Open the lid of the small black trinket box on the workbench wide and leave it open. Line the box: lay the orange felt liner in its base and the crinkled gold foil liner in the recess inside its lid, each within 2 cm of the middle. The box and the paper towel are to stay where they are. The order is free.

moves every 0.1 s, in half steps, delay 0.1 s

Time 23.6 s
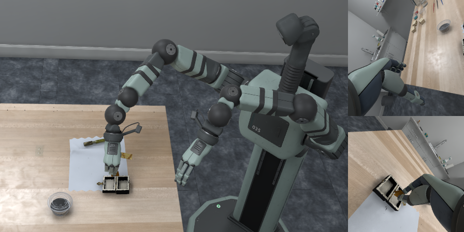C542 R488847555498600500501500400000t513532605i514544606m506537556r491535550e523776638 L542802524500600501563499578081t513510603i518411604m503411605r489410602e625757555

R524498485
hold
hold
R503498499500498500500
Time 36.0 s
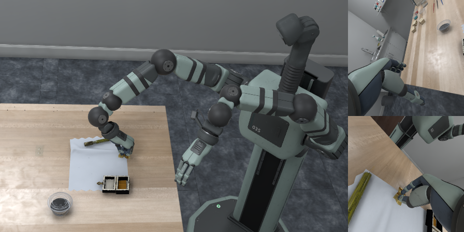C542 R494860591500600500600500491000t513532603i514547604m506537557r491535550e522780629 L542802524500600501563499578081t513510603i518411604m503411605r489410602e625757555

R502488501
R502478501t500501500
R504472500t500501500i500499500
R504470500
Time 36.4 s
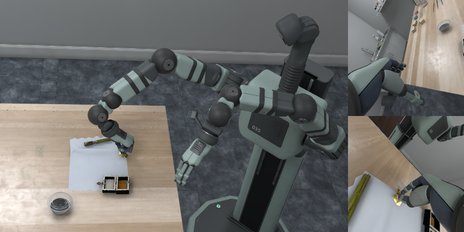C542 R494857591500600500600500491000t513533604i514546604m506537557r491535551e522779630 L542802524500600501563499578081t513510603i518411604m503411605r489410602e625757555

R504472500t500501500
R502482501i500499500
R504492502
Rt500502500i500498500
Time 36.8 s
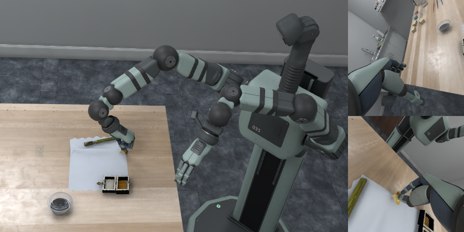C542 R494853591500600500600500491000t513533604i514546605m506537557r491535551e523777631 L542802524500600501563499578081t513510603i518411604m503411605r489410602e625757555

hold
Ri500498499
Rt500503499i500497499
hold
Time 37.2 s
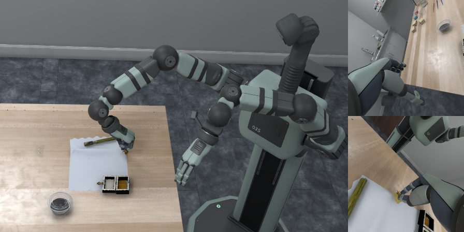C542 R494853591500600500600500491000t513533604i514545605m506537557r491535551e523777631 L542802524500600501563499578081t513510603i518411604m503411605r489410602e625757555

R503498499500502500500
R499492487500514500500
R495484472500532500500
R489476451502554501500
R484472433501570503500
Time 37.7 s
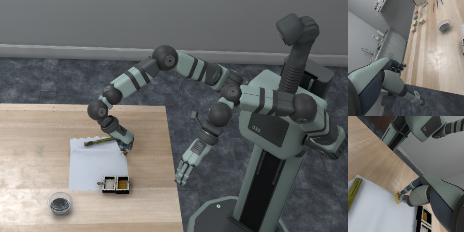C542 R493851588500600500598500480000t513533604i514545605m506537557r491535551e523778632 L542802524500600501563499578081t513510603i518411604m503411605r489410602e625757555

R482474424499582502500
R481478421499590502500
R482486419500594500500
R482492419500592500500
